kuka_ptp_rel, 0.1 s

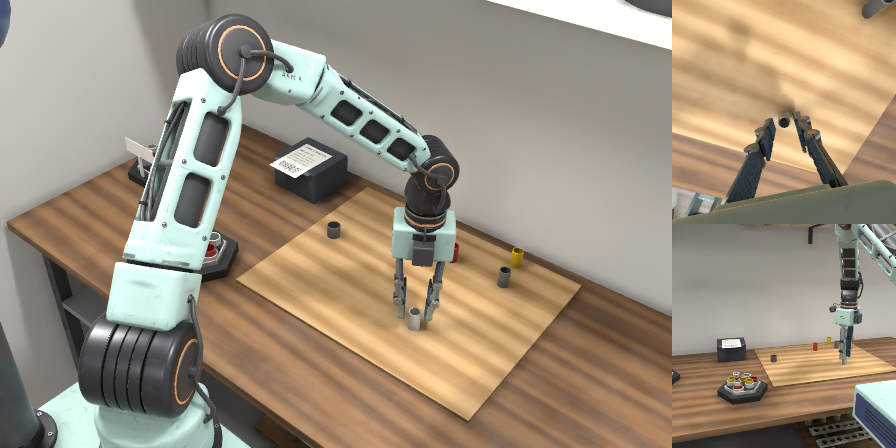R joints -28 42 -44 104 38 50 -70, 518 -44 58, 0 0 -100, 57 -82 0, 33. Torso joints 298. Base. Camera -261 -518 907, 61 51 -60, 65 -76 1

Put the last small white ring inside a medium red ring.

PTP_REL {A1 -0.19, A2 0.09, A3 -0.11, A4 -0.03, A5 -0.15, A6 -0.04, A7 0.25}
GRIP(15.3)
